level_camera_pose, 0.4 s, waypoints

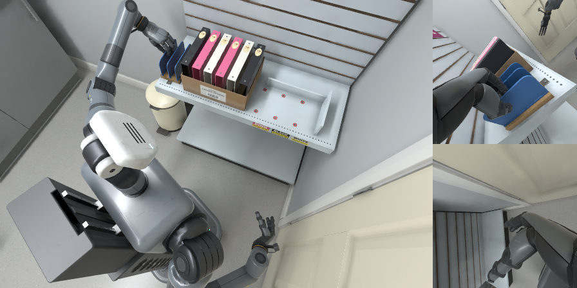R 212 1143 157, -9 17 98, 60 80 -9, 96, tips 17 -13 122, 29 106 123, 6 107 125, -18 107 121. L -235 871 869, 24 97 8, -89 19 42, 14, tips 17 -32 124, 25 -62 124, 6 -62 124, -14 -62 121. Base. Camera 1752, 0 91 41, 100 0 0
R553786289491517598560580491096t500500500i500500500m500500500r500500500 L441718467524597508411519542014t500500500i500500500m500500500r500500500 B500500500

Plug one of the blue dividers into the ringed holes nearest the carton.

L441718467524597508411519542000t500492500i500506500m500508500r501509500
